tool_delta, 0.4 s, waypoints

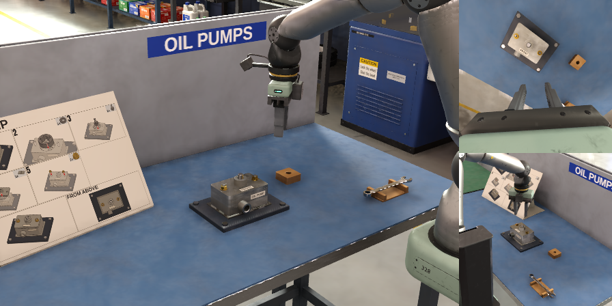R 124 516 1352, 0 100 0, 26 0 97, 38. Base. Camera 734, 0 39 92, 100 -1 0

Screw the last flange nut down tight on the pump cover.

R496499497500500498500 B500500500
